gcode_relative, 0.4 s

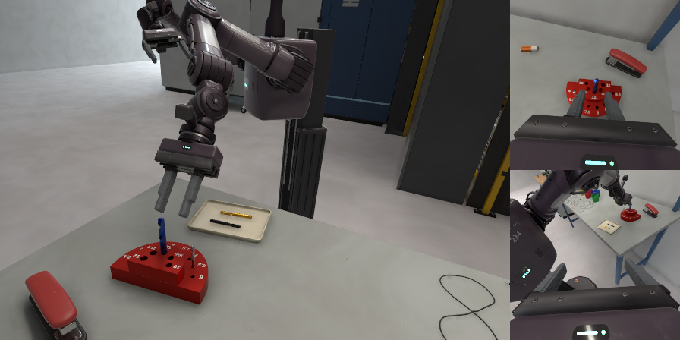R 408 -30 315, -30 80 -53, 95 29 -11, 110. L 465 616 125, 41 59 -70, 82 -57 0, 36. Camera 483 1091 418, -30 -85 -42, -95 31 5

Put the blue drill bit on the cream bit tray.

T1 G91 G1 X0.1 Y-0.2 Z-0.1
T2 G91 G1 X11.4 Y15.5 Z-17.0 A0.3 B-0.3 C0.0 S30.2
